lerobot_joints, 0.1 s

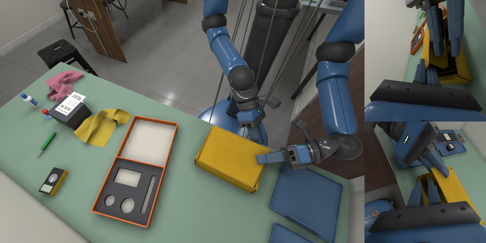R joints -36 -5 100 13 -49 132, 449 105 103, 48 57 -67, 88 -30 37, 18. L joints 16 -1 82 73 -75 18, 510 123 106, 46 -83 -31, -47 7 -88, 7. Torso joints 759. Base. Camera 776 7 650, -45 -28 -85, -44 90 -6
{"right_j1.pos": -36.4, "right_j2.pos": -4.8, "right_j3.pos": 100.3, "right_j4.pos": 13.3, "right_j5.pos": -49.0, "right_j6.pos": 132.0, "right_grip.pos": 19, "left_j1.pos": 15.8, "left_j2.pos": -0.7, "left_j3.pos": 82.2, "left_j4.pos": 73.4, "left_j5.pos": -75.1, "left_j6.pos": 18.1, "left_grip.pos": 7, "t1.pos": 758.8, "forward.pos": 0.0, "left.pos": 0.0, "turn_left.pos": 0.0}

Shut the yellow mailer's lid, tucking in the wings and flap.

{"right_j1.pos": -36.6, "right_j2.pos": -5.0, "right_j3.pos": 98.2, "right_j4.pos": 13.4, "right_j5.pos": -46.8, "right_j6.pos": 131.7, "right_grip.pos": 20, "left_j1.pos": 16.4, "left_j2.pos": -1.7, "left_j3.pos": 79.9, "left_j4.pos": 77.4, "left_j5.pos": -73.8, "left_j6.pos": 9.2, "left_grip.pos": 0, "t1.pos": 758.8, "forward.pos": 0.0, "left.pos": 0.0, "turn_left.pos": 0.0}
